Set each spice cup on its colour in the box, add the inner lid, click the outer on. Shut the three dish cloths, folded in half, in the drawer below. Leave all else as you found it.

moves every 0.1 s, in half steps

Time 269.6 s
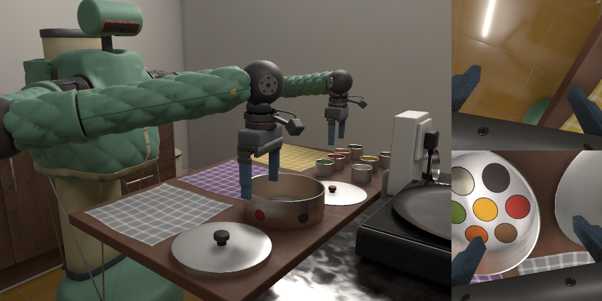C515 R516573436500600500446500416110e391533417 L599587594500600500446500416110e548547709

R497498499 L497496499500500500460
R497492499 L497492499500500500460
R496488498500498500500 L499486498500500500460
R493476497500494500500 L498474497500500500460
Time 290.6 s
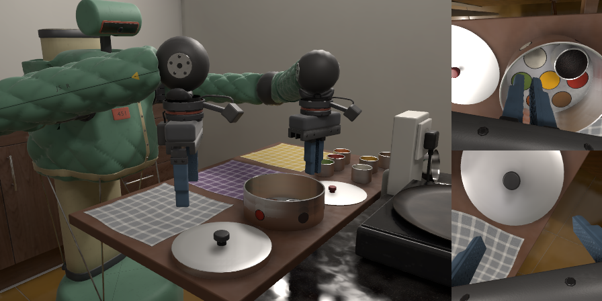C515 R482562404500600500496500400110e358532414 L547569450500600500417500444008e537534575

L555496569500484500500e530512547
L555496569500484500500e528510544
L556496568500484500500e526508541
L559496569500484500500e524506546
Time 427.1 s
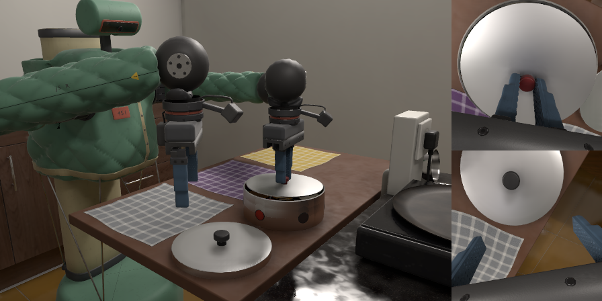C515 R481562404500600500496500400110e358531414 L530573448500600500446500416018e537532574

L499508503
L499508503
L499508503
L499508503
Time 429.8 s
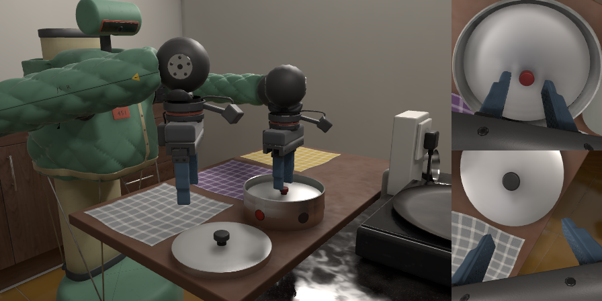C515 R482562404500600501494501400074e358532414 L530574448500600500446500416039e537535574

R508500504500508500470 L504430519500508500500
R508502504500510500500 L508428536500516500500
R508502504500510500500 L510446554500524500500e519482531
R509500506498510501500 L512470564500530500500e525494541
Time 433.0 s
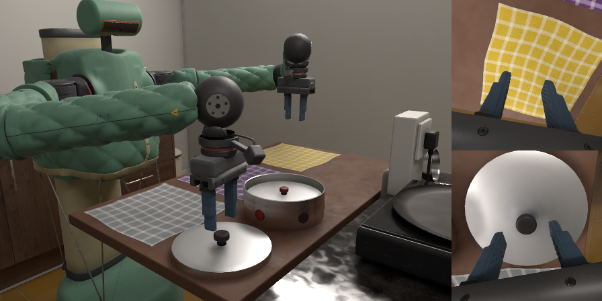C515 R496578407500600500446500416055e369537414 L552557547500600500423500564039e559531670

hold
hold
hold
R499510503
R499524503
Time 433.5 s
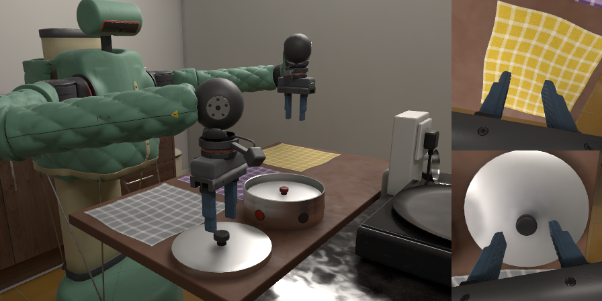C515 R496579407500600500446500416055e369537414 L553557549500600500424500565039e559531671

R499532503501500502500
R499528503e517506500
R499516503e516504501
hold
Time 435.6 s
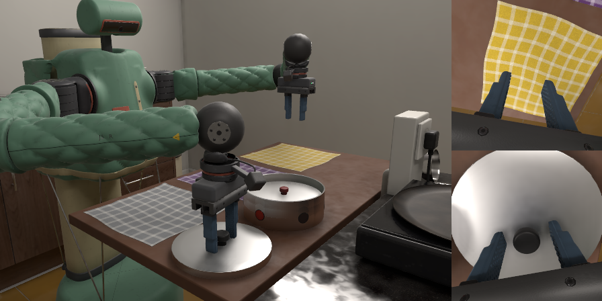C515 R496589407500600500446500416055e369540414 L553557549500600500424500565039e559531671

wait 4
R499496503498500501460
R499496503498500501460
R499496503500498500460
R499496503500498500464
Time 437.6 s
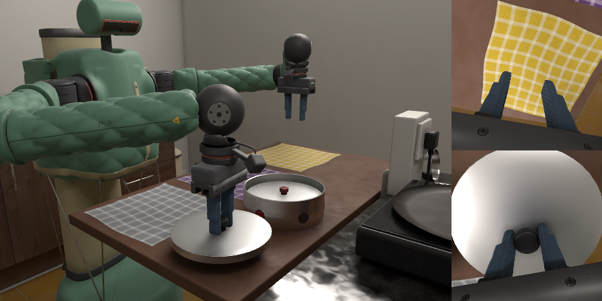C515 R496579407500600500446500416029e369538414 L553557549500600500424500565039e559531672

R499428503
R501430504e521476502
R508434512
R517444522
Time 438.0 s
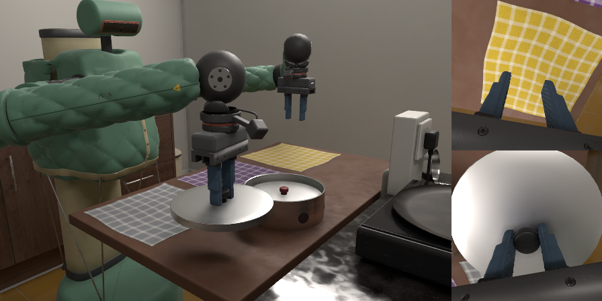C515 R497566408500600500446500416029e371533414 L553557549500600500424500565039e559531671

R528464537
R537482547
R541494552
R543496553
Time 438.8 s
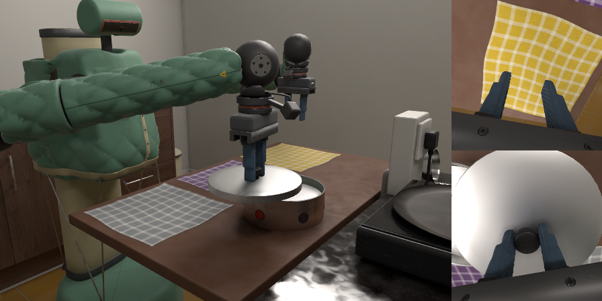C515 R514564428500600500446500416029e388530417 L553558549500600500424500565039e559531671

R545494554
R543494553
R542494554
R541496552e558498518
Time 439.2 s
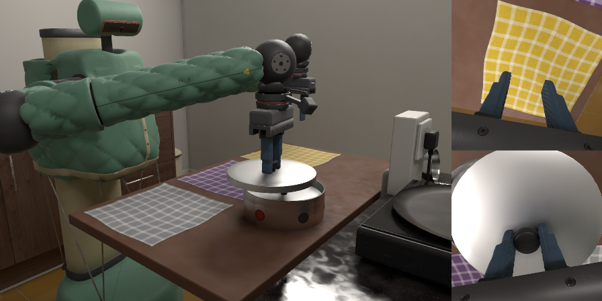C515 R522563437499600500446499416029e398530419 L553557549500600500424500565039e559531671

R541500552
R537506547
R525516534
R510526515
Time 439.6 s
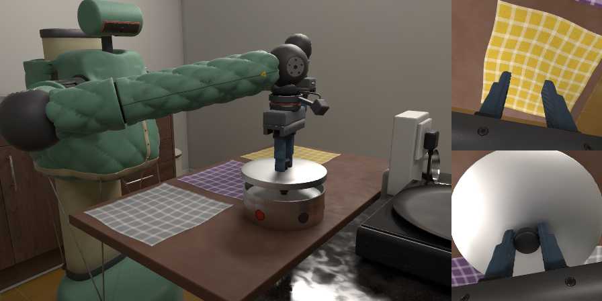C515 R529565447499600499446499416029e407530422 L553557549500600500424500565039e559531671

R501524504
R498514501
R498504501
hold
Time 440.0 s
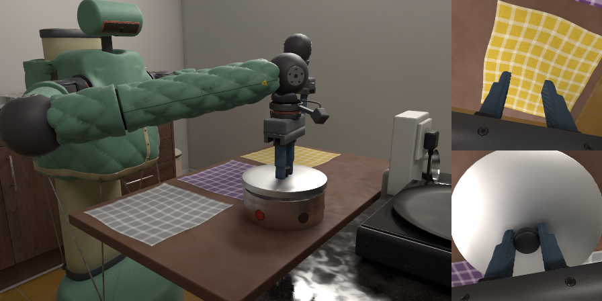C515 R530570447500600500446500416029e407532422 L553557549500600500424500565039e559531671

hold
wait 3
R497496499
hold
hold
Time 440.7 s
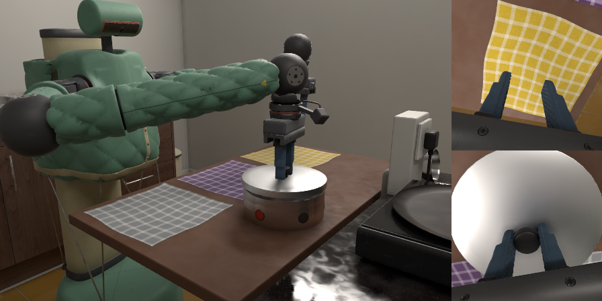C515 R530570447500600500446499416029e407532422 L553557549500600500424500565039e559531671

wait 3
R498498501
R498500501
R499502503
R499502503
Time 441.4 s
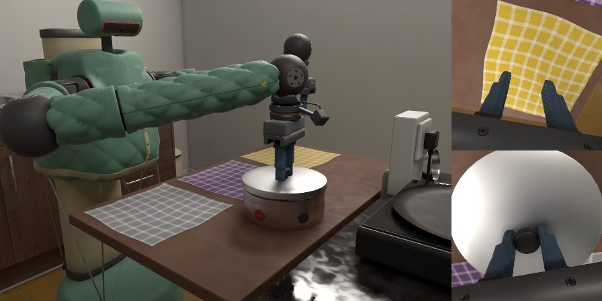C515 R530571447500600500446500416029e407533422 L553557549500600500424500565039e559531671

R499504503
R498504501
R498504501
R498504501
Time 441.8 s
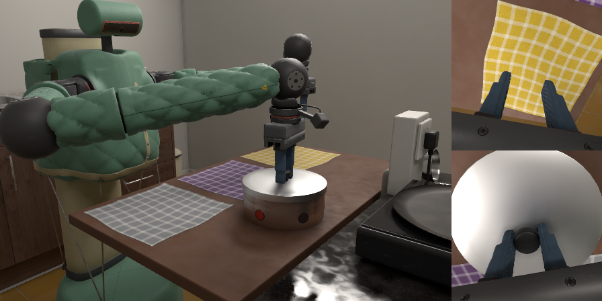C515 R530572447500600500446500416029e407534422 L553557549500600500424500565039e559531671

R498506501
R498508501
R498496501500500500500
hold
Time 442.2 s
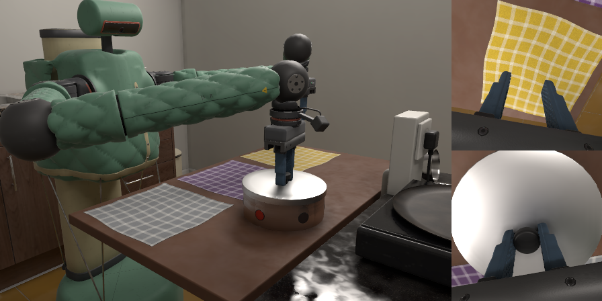C515 R530573447499600500446500416029e407534422 L553558549500600500424500565039e559531671

R498490501499500498500
hold
hold
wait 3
R497496502
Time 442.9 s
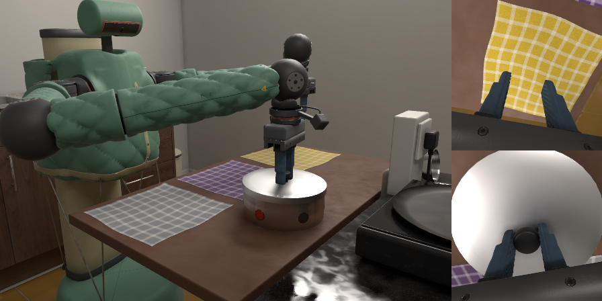C515 R530573447500600500446500416029e407534422 L553557549500600500424500565039e559531671

hold
R498496504
hold
R497498502
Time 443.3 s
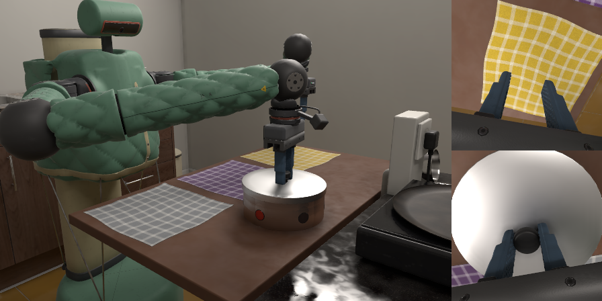C515 R530573447500600500446500416029e407534422 L553557549500600500424500565039e559531671

R497500502
R497502502
hold
R498500501
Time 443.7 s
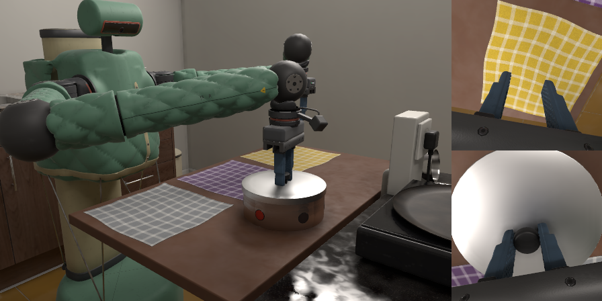C515 R530574447500600500446500416029e406535422 L553557549500600500424500565039e559531671

R498500501
R498502501
hold
R498500501
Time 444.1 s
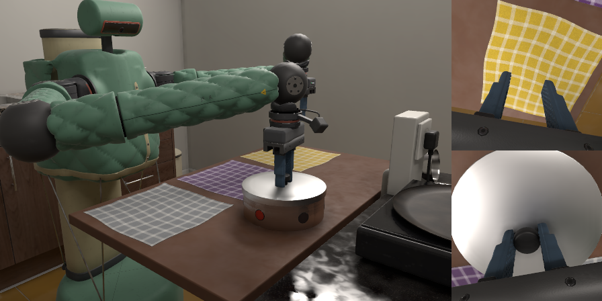C515 R530574447500600500446500416029e407535422 L553557549500600500424500565039e559531671

R498500501
R498502501
R498504501
R498496501500500500500
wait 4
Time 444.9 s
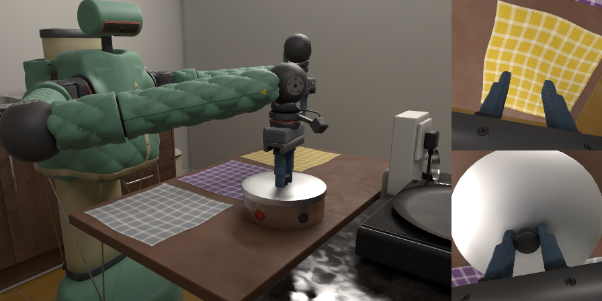C515 R530575447500600500446499416029e407535422 L553557549500600500424500565039e559531671

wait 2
R498502501
R497508502
R498514501
R498520501
R498526501
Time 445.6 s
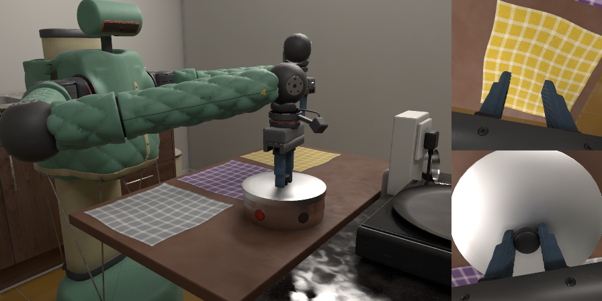C515 R530575447500600499446499416029e407535422 L553557549500600500424500565039e559531671

R498530501
R497534502
R497536502
hold
R497538502
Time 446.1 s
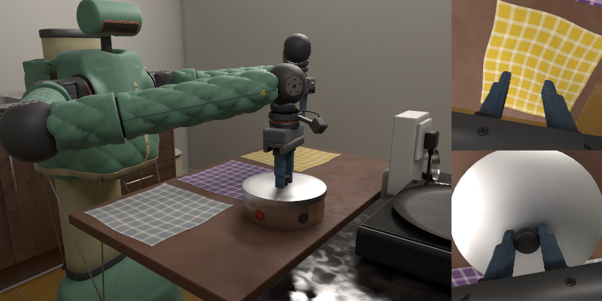C515 R530575447501600499446500416029e407536422 L553557549500600500424500565039e559531671

hold
hold
R497540502
hold
R497538502
hold
hold
hold
R497536502
hold
R497534502
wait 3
R497532502
R497530502
R497526502
R497522502
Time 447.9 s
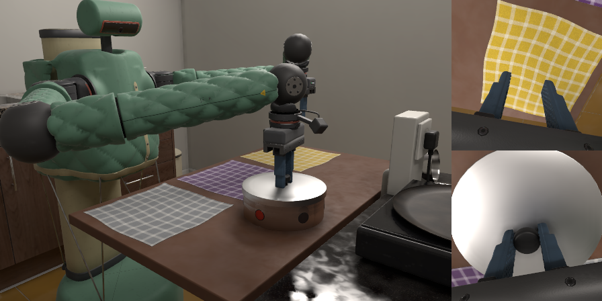C515 R530575447500600499446500416029e407536422 L553557549500600500424500565039e559531671

R497518502
R497514502
R497512502
R497510502
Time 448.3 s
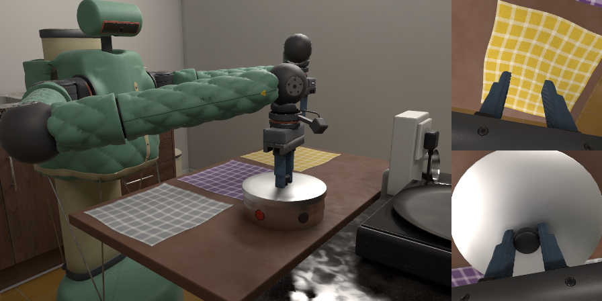C515 R530575447500600500446500416029e407536422 L553557549500600500424500565039e559531671

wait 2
R497508502
hold
R497504502
R497500502
R497496502
R497494502
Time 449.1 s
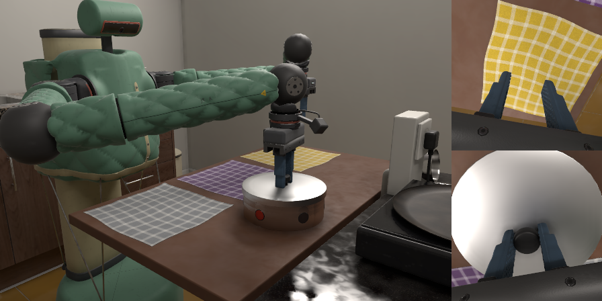C515 R530575447500600500446500416029e407536422 L553557549500600500424500565039e559531671

R497492502
hold
hold
R497494502500500500500
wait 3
R498496501500500500526
hold
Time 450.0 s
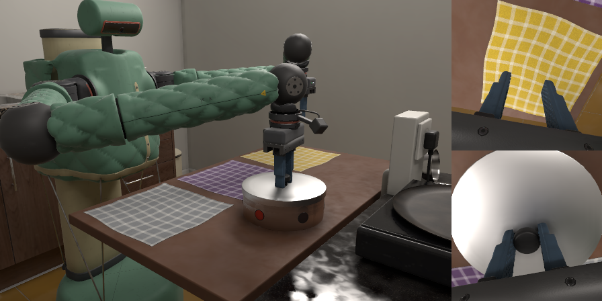C515 R530575447500600500446500416029e406536422 L553557549500600500424500565039e559531671

hold
hold
hold
hold
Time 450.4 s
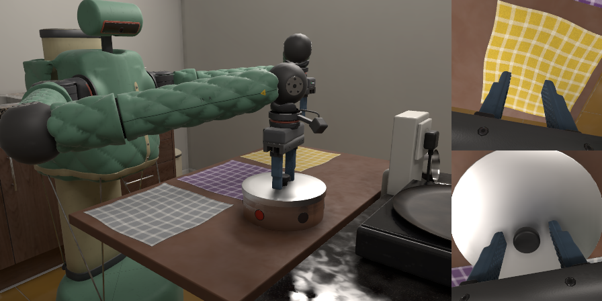C515 R530575447500600500446500416055e407536422 L553557549500600500424500565039e559531671

hold
hold
R498488501
R498476501
R498460501
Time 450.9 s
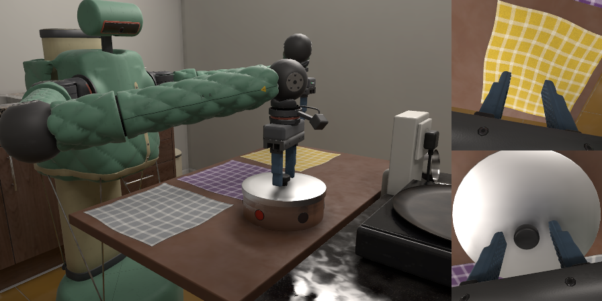C515 R530572447500600500446500416055e407535422 L553557549500600500424500565039e559531671

R497448502500498500500
R492434503500492500500
R485430503500486500500
R475442503500478500500e498476501
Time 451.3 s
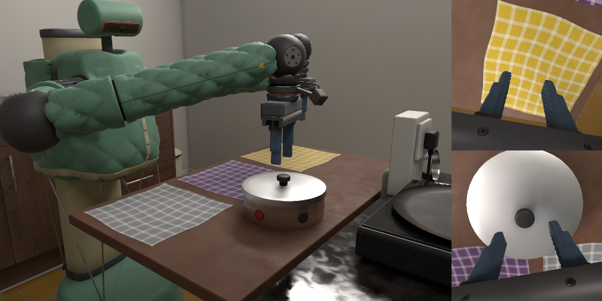C515 R528559448500600500452500412055e407531422 L553557549500600500424500565039e559531671

R468464503500470500500
R467482501500468500500
R468488503500468500500
R468492503500468500500
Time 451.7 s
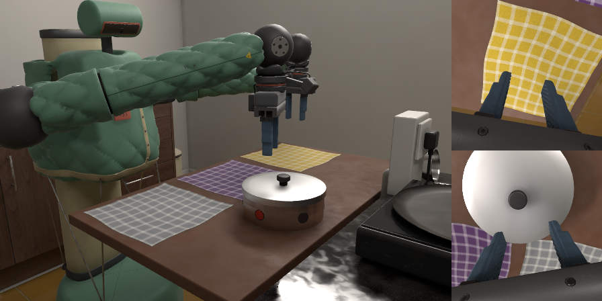C515 R521556448500600500474500404055e402528420 L553557549500600500424500565039e559531671

R468494503500468500500
R468494503500470500500
R468494503500470500500
R468492503500468500500
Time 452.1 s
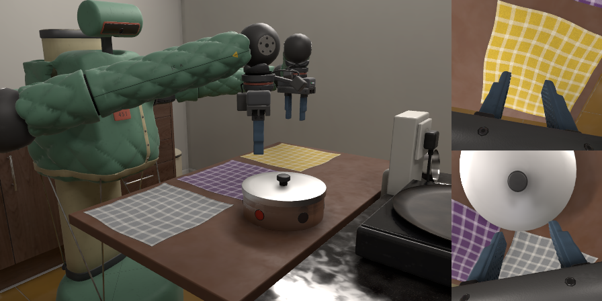C515 R515555448501600500496500400055e396529419 L553557549500600500424500565039e559531671

R468492503501468502500
R466492504501468502500e485502496
R466494504500468500500e485502496
R466492504500468500500e482504495
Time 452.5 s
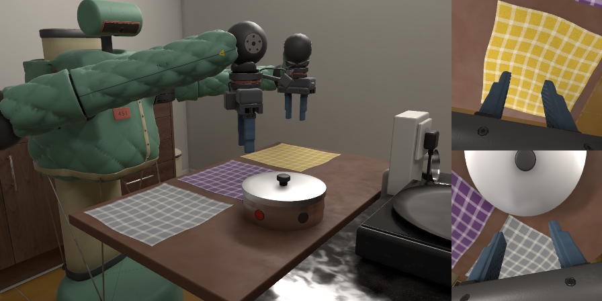C515 R508554448500600500519500402055e390529417 L553557549500600500424500565039e559531671

R469494504500468500500e485508496
R469494504500468500500e486504497
R468494503500470500500
R468494503500470500500
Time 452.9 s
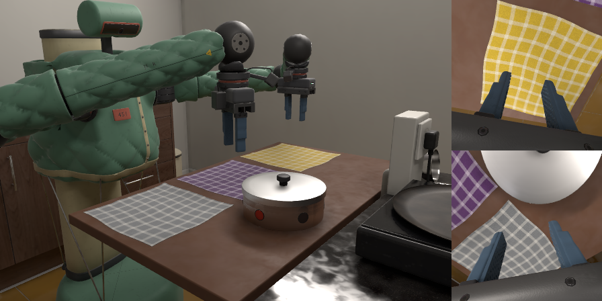C515 R502553449500600500541500409055e384530416 L553558549500600500424500565039e559532671

R468490503500468500500
R468492503500468500500
R469494504500468500500
R469494504500468500500
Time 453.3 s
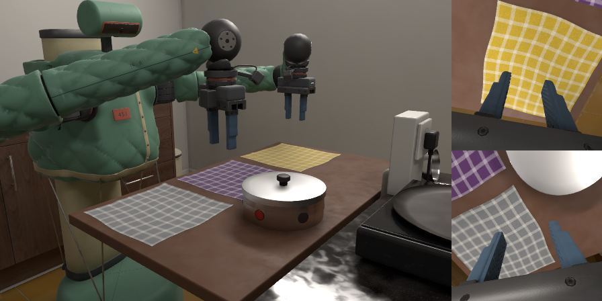C515 R495553449501600500561500421055e379531415 L553557549500600500424500565039e559531671

R469492504498470501500
R473492504498474501500
R478494503501478502500
R485496503501486502500
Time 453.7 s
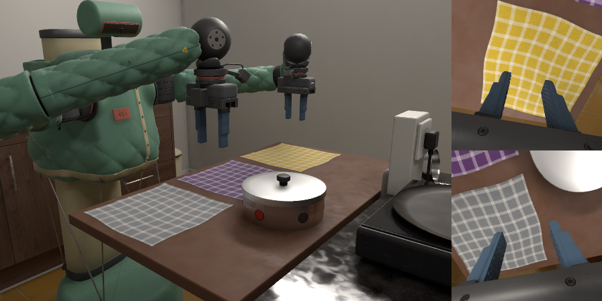C515 R490552449500600500574500433055e374531414 L553557549500600500424500565039e559532671

R491496504500492500500
R495496503
hold
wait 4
R501498504
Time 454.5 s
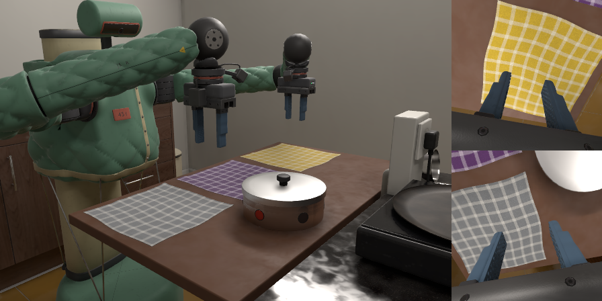C515 R490552449500600500576500434055e373531414 L553557549500600500424500565039e559532671

hold
hold
hold
B497501499
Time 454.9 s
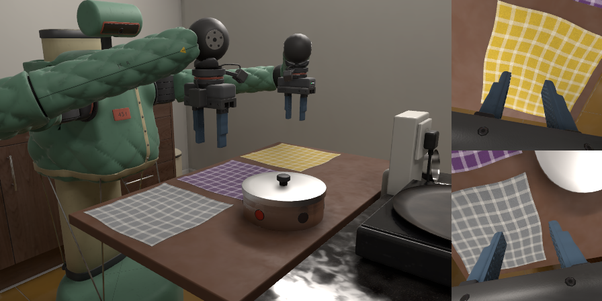C515 R490552450500600500576500434055e374531414 L553557549500600500424500565039e559532671

B488503495
R498494504 B474506490
B461510485
B451513481
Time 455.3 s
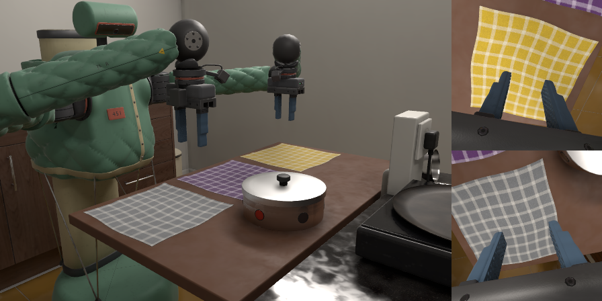C515 R476552455500600500573500432055e362531422 L542557552500600500426500568039e554531674

B443515478
B439515477
B438516475
B442515476
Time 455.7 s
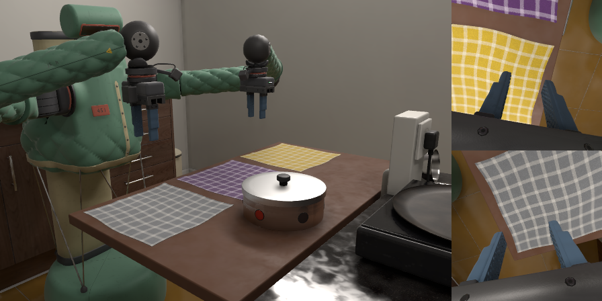C515 R447551468500600500568500427055e332531442 L520557560500600500431500573039e541532681

B448513480
B455511483
B469508488
B483504493
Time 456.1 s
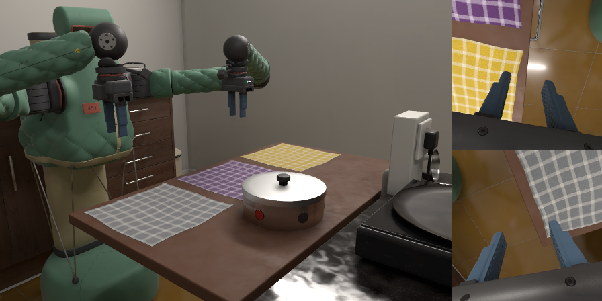C515 R431551477500600500565500424055e311532458 L507557566500600500434500575039e532532686

hold
hold
hold
hold
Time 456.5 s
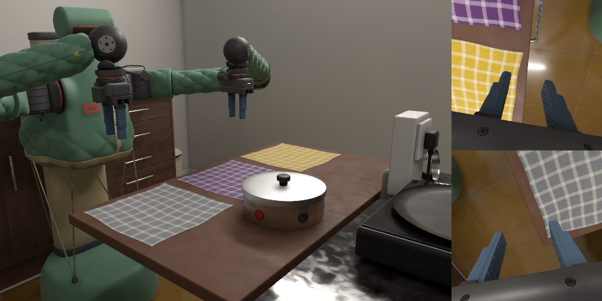C515 R430553477500600500565500424055e310532460 L507558565500600500435499576039e531532686

hold
hold
hold
hold
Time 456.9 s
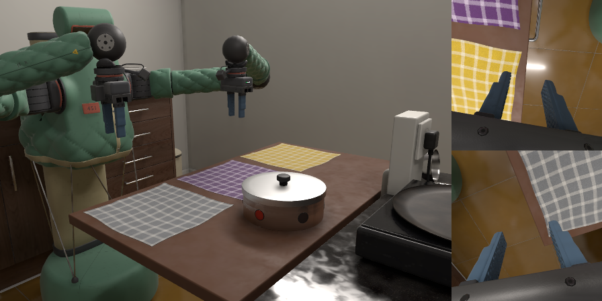C515 R430552477500600500565500424055e309531460 L506557566500600500435500576039e531532686

hold
hold
Re507498499 Le500500494
Re507494499 Le500496494
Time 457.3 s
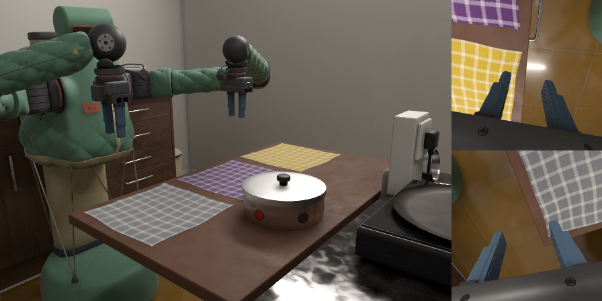C515 R430552477500600500565500424055e309531460 L506557566500600500435500576039e531531687

Re507492499 L500498503e502494496
R498500504 Le501494499
Re504488499 Le500490494
Re504484499 Le502492496
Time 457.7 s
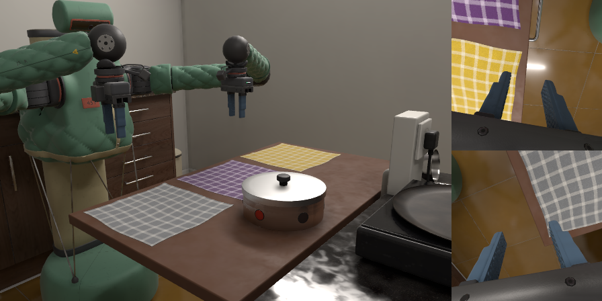C515 R429552478500600500565500424055e309528459 L506557566500600500435500576039e531528687

Re504480499 Le500488494
R499498501e504480499 Le500484497
Re504480499 Le500484497
Re504478499 Le502484496
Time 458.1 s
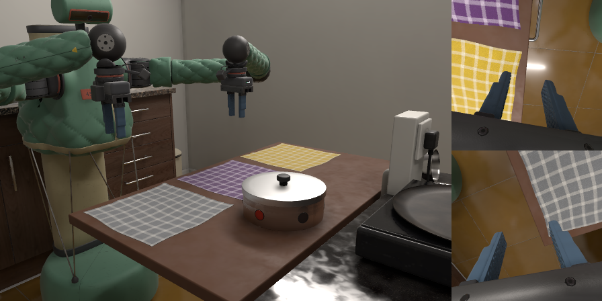C515 R429552477500600500565500424055e307523459 L506557566500600500435500576039e531524688

Re504478499 Le500482497
Re506478500 L500500503e500480497
Re507478499 Le499482496
Re507478499 Le499484496
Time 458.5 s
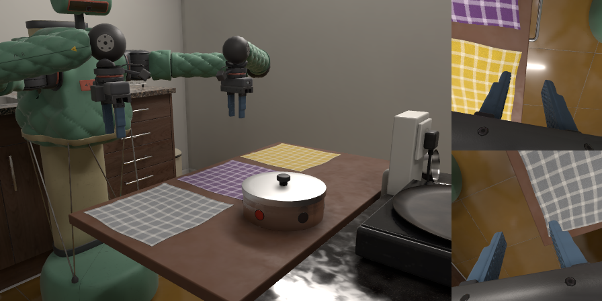C515 R429552477500600500565500424055e306518459 L506558566500600500435500576039e531519689

Re507476499 Le499480496
Re507474499 Le499478496
Re508478500 Le499482496
Re508478500 Le499482493
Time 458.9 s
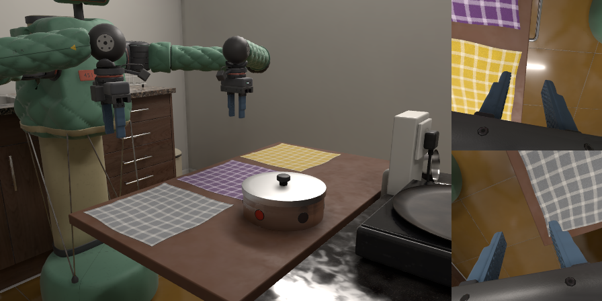C515 R429552477500600500565500424055e305512460 L506558566500600500435500576039e531514690

Re508476500 L500496503e499480493
R500496503e508478500 Le499482493
Re510484499 Le499486496
Re511486500 L499494501e499488493
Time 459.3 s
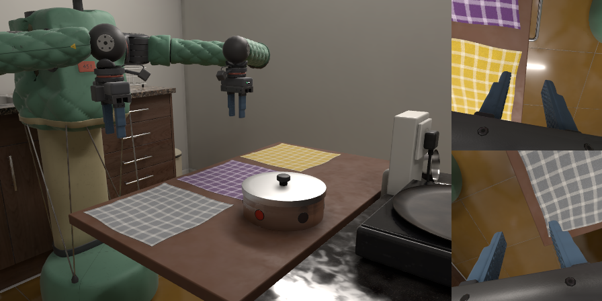C515 R430552477500600500565500424055e305506460 L506558566500600500435500576039e531509690

Le499490490
R500494503e511492500 Le500494492
Re511496500 Le500498492
hold
